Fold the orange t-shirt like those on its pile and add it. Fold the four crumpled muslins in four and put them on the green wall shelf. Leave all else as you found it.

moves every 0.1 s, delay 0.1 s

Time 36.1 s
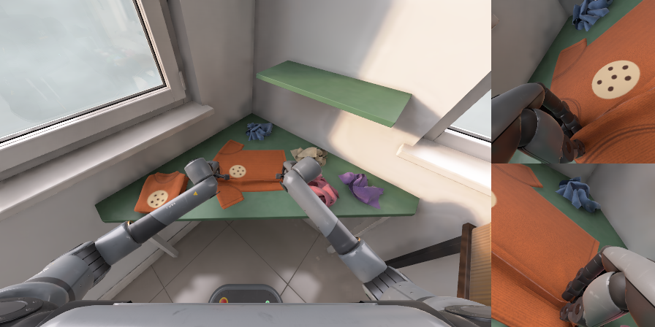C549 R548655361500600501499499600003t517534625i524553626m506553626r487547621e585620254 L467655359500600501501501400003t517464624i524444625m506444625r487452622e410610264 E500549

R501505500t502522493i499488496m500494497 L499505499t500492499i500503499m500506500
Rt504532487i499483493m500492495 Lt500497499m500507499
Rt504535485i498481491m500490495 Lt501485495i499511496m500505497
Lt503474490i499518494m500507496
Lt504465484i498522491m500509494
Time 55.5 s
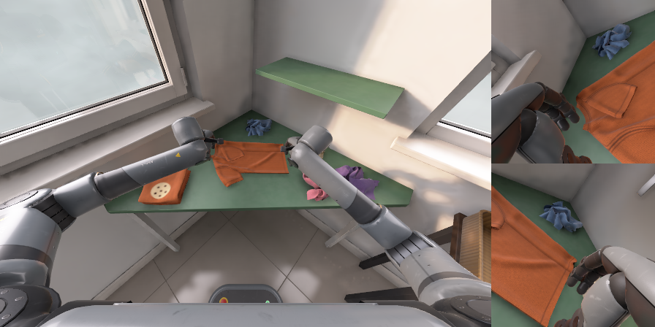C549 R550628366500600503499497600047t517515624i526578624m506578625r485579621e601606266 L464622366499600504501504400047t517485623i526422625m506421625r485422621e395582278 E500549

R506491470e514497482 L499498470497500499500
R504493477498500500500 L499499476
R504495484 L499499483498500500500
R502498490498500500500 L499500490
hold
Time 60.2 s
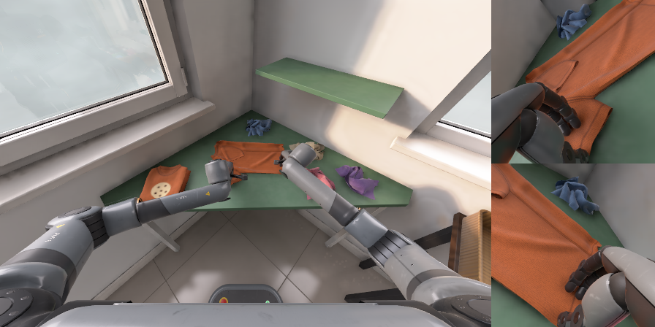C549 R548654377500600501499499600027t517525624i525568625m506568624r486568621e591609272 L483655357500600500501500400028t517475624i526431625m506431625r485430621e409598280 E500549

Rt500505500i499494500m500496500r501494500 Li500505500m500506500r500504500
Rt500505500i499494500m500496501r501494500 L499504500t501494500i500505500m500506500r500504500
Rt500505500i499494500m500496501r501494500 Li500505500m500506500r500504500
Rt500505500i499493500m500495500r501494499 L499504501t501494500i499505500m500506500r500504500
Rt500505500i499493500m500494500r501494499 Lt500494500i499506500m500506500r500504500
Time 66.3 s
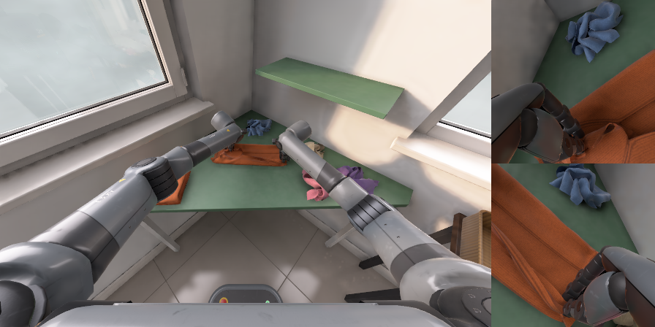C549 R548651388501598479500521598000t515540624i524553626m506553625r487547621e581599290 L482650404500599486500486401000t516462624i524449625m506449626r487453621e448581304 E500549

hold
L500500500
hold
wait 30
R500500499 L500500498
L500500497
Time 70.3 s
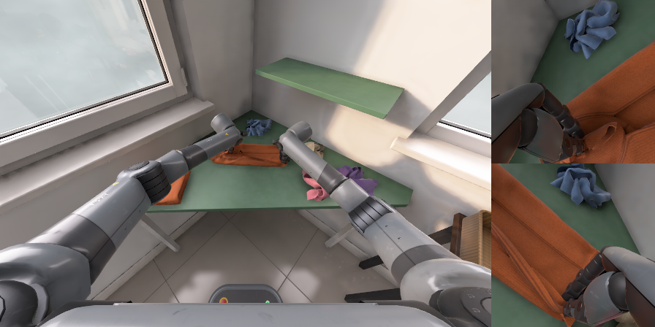C549 R548651387500598479499521598000t515540624i524552625m506553625r487547621e582600289 L482650400500599486500486401000t516462624i524449625m506449626r487453621e442584303 E500549

L500501495e492500500
R500500499
hold
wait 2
R500501502t505526488i499484493m500494496r500503500 L499499502501499500500t504473488i499514494m500508496r500497501
R501501504501499500500t503509496i500500499m500504499r499510501 L499499504502499500500t502490495i500500498m500496498r499493500
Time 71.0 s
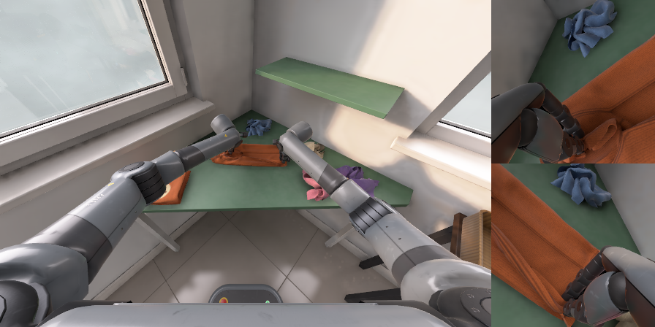C549 R548651387500598479499521598000t515540624i524552625m506553625r487547621e582600289 L482650399500599486501486401000t516462624i524449625m506449626r487453621e440584303 E500549

R500500505502499500500t502488500i501514500m500517501r498520501 L500500505503500500500t501511499i501485500m500485499r498475502
R500500506503500500500t502480500i502518500m500514500r498521500 L500500505503500500500t501519500i502481500m500481500r498474501
R500500506t501476500i502518499m500513500r499516500 L500499505502500500500t501522501i502483500m500485500r498483500
R500499505502500500500t500486500m500508500r499508499 L500499505502500500500t500512500i501489500m500490500r499494498
R499499506503500500500t500496500i500504499r500504499 L500500506502500500500i500496500
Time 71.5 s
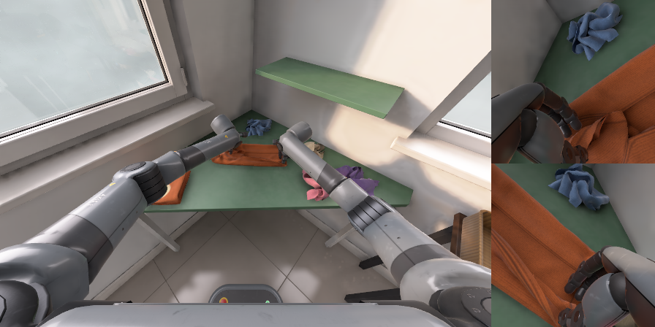C549 R548651390500598482499518598032t517521623i526571625m506569624r485571622e581599289 L482649402500599490501490401032t517479624i526429625m506430625r485427622e441584303 E500549

R500500506503500500500 L500500507502500500500
R500500506502500500500m500501500 L500499507502500500500
R500500506502500500500 L500499507502500500500
R499500506503500500500 L500500507502500500500t500499500
R500500506503500500500 L500500506502500500500
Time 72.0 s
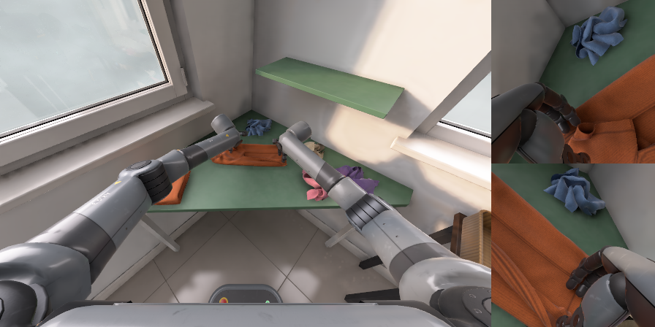C549 R548651394500599487499513599037t517520624i526573624m506573625r485574621e580599290 L482650405500600493501493400037t517480623i526427625m506427625r485426621e446583303 E500549

R500500505502500500500 L500499506502500500500
R500500505502500500500 L500499505502500500500
R500499504503500500500 L500500504502500500500
R500499503 L500500503502500500500
R501499502502500500500 L500498503502500500500
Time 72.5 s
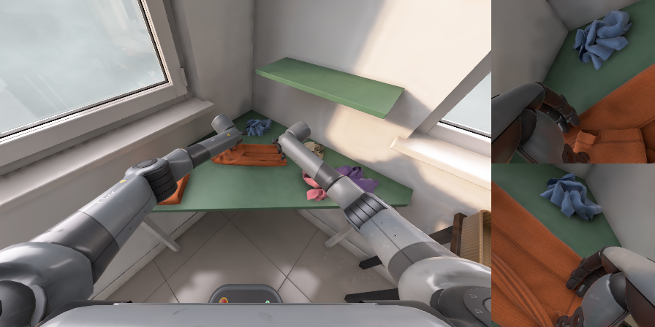C549 R548651396500600491498509600037t517520624i526573624m506573625r485574621e579599290 L482650408500600496501496400036t517479623i526427625m506427625r485426621e448582304 E500549

R500497502502500500500 L500497502502500500500
R501496502502500500500 L499496502502500500500
R500495502502500500500 L499496502502500500500
R500495502502500500500 L499495502502500500500
R500494502502500500500 L499494501502500500500
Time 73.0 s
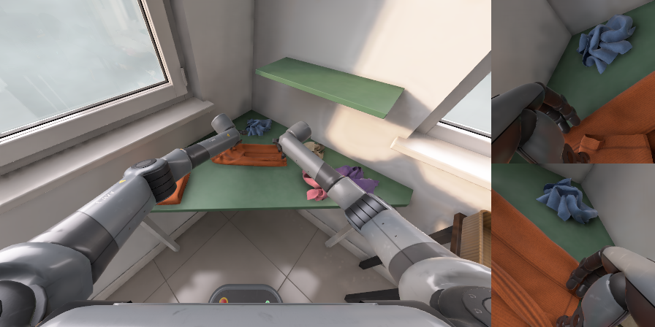C549 R548649398500600495498505600037t517520624i526573624m506573625r485574621e580599290 L482648410500600500501500400036t517479623i526427625m506427625r485426621e446582304 E500549

R501493501502500500500 L499493501502500500500
R500493501502500500500 L499493501
R500492501 L499492501502500500500
R500491500501500500500 L499491501502500500500
R500491500502500500500 L499492500502500500500
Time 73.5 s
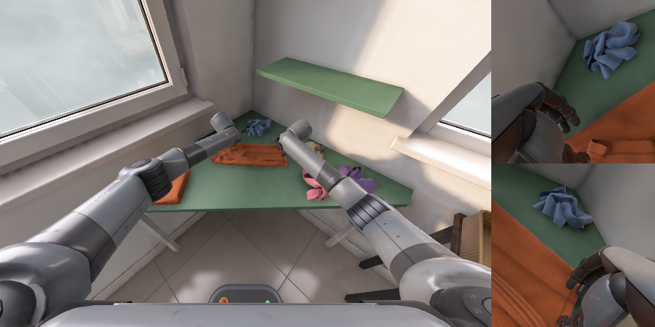C549 R548645399500600498498502600037t517520624i526573624m506573625r485574621e581599290 L481644411500600504501504400036t517479623i526427625m506427625r485426621e443582304 E500549

R501492500 L498492500
R501494500501500500500 L499495500
R500498500 L500497500
hold
hold
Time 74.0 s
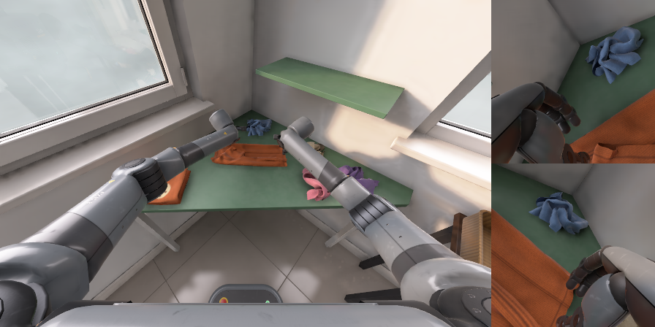C549 R549643399500600500499500600037t517520624i526573624m506573625r485574621e582599289 L481641411500600505501505400036t517479623i526427625m506427625r485426621e441582304 E500549

R500498498 L496498496
R500496497 L492495492
R500494494 L487491488498500500500
R500492491500501500500 L483488483
R501490488 L480485479497500499500e463497491
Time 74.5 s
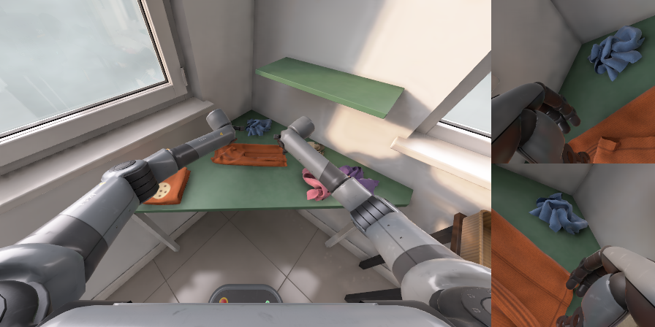C549 R549641397500600500499500600037t517520624i526573624m506573625r485574621e584600288 L477638407499600504501504400036t517479623i526427625m506427625r485426621e431583301 E500549

R502489485e513501491 L478484475497500499500e461495489
R502489483 L478484473
R502490481 L479486472498501500500
R503489480 L480486472
R505490479 L482487471498500500500
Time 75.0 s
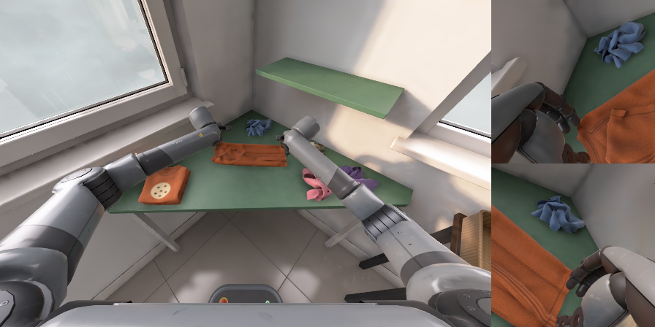C549 R550635388500600500499500600037t517520624i526573624m506573625r485574621e590602282 L465630393500600502501502400036t517479623i526427625m506427625r485426621e411581293 E500549

R508490476 L483487469
R511490473 L483488469
R512490473 L485490471
R511492476 L488492474
R509494482 L491494480e484494486
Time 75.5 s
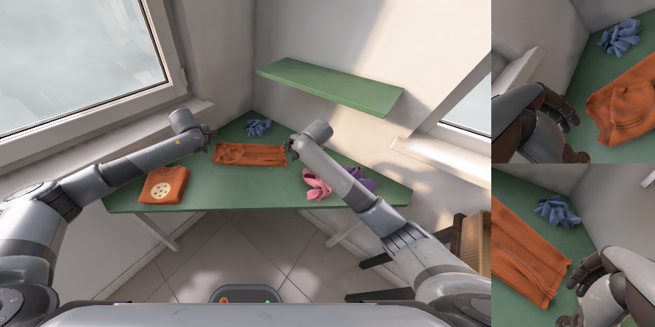C549 R555630375500600500499500600037t517520624i526573624m506573625r485574621e599604272 L457623377500600501501501400036t517479623i526427625m506427625r485426621e397579282 E500549

R506497487 L495496486e489493491
R504498494 L498498493
L499500498
R500500500
hold
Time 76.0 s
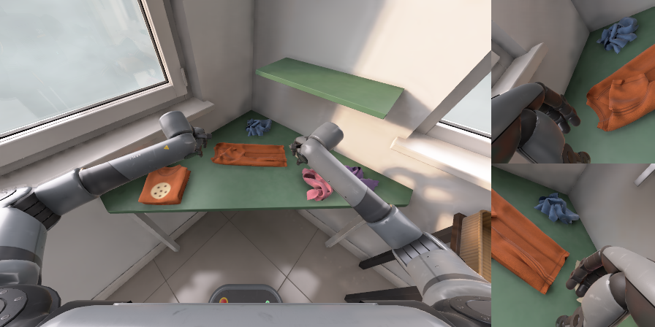C549 R557629370500600500500500600037t517520624i526573624m506573625r485574621e601604269 L455622372500600500501500400036t517479623i526427625m506427625r485426621e394578279 E500549

Rt500503500i500498500m500497500r500498500 Lt500503500i500497500m500497500r500497500
R499501499500498500500i500499500m500499500r500497500 L499500497500501500500t500509500i501491500m500492500r499492500
R499502498500496500500t500509498i500496499m500497499 L498500494500502499500t500513500i501487500m500488500r499488500
R498503496500493500500t500501500i500500501m500499500 L496499491500504499500i501490500
R497503495500490500500t500505499i500497500m500497499 L494499489500505500500
